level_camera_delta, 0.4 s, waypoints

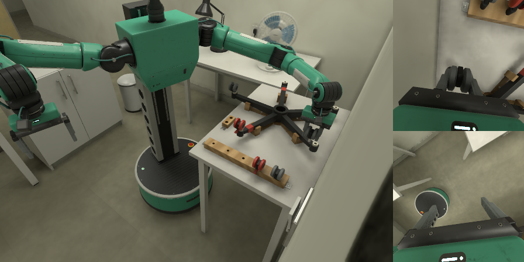R -442 476 498, 0 100 0, -83 0 -56, 110. L 448 675 724, 0 100 0, -78 0 62, 41. Base. Camera 820, -2 66 75, 100 4 0

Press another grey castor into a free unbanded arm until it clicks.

R500500500 L529504503500500500489
